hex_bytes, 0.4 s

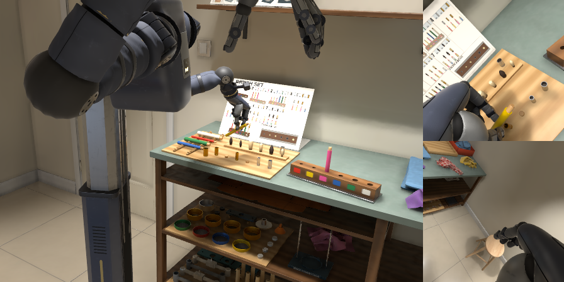R 87 61 599, 0 100 0, 100 0 -9, 96, tips 15 -12 123, 21 106 124, 4 106 125, -13 107 122, -28 104 102. L 130 477 1549, -6 99 -15, -72 -14 -68, 1, tips 15 -35 125, 16 -58 126, 7 -43 69, -10 -41 61, -21 -40 55. Base. Camera 643, 1 33 94, 100 -3 0

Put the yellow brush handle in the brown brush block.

800800800800800800000800800800800800800800800800800800800800800800B8569C6F5798B1C989FFF800800800800800800800800800800800800800800800800800800
